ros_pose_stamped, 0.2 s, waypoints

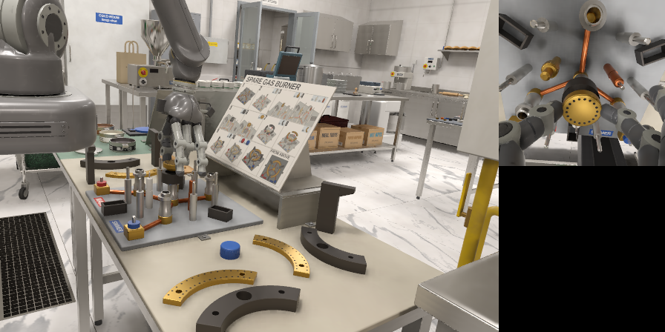R 390 202 136, -13 -4 -99, 15 -99 2, 47, tips 0 -36 175, 30 95 176, 0 34 177, -30 94 176. Base. Camera 66 -740 405, 49 83 -27, 87 -49 8
pose: {position: {x: 0.3898, y: 0.2018, z: 0.1364}, orientation: {x: 0.995, y: 0.075, z: -0.068, w: 0.016}}
gripper: {position: 0.0466}
thumb: {thumb_x: 0.0000, thumb_y: -0.0360, thumb_z: 0.1750}
index: {index_x: 0.0303, index_y: 0.0954, index_z: 0.1759}
middle: {middle_x: 0.0000, middle_y: 0.0339, middle_z: 0.1772}
ring: {ring_x: -0.0303, ring_y: 0.0942, ring_z: 0.1759}
base: {forward: 0.0000, left: 0.0000, turn_left: 0.000}

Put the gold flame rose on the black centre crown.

pose: {position: {x: 0.3883, y: 0.2024, z: 0.1332}, orientation: {x: 0.995, y: 0.074, z: -0.068, w: 0.016}}
gripper: {position: 0.0316}
thumb: {thumb_x: 0.0000, thumb_y: -0.0105, thumb_z: 0.1671}
index: {index_x: 0.0303, index_y: 0.0961, index_z: 0.1759}
middle: {middle_x: 0.0000, middle_y: -0.0047, middle_z: 0.1622}
ring: {ring_x: -0.0303, ring_y: 0.0942, ring_z: 0.1758}
base: {forward: 0.0000, left: 0.0001, turn_left: 0.000}
